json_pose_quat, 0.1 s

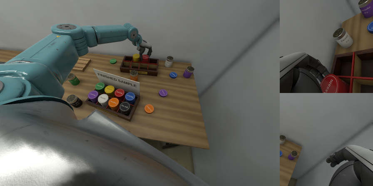R 450 -138 455, 0 0 -100, 100 0 0, 96, tips 15 -12 123, 21 106 124, 4 106 125. L 659 317 80, 4 4 -100, -93 37 -3, 46, tips 15 -16 124, 21 -78 125, 3 -77 125. Base. Head 31 57. Camera 126 36 509, 47 29 -84, 52 -85 0
{"right": {"position": [0.450, -0.138, 0.455], "rotation": [0.000, -0.707, -0.707, 0.000], "gripper": 0.096, "thumb": [0.015, -0.012, 0.123], "index": [0.021, 0.106, 0.124], "middle": [0.004, 0.106, 0.125]}, "left": {"position": [0.659, 0.317, 0.080], "rotation": [0.029, -0.560, 0.828, 0.004], "gripper": 0.046, "thumb": [0.015, -0.016, 0.124], "index": [0.021, -0.078, 0.125], "middle": [0.003, -0.077, 0.125]}, "base": [0.000, 0.000, 0.000], "head": [0.549, 0.993]}

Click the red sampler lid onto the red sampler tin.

{"right": {"position": [0.452, -0.137, 0.455], "rotation": [0.001, -0.707, -0.707, 0.000]}, "left": {"position": [0.658, 0.317, 0.066], "rotation": [0.025, -0.559, 0.829, 0.010], "gripper": 0.031, "thumb": [0.019, -0.053, 0.114], "index": [0.020, -0.056, 0.121], "middle": [0.004, -0.064, 0.122]}, "head": [0.551, 0.991]}
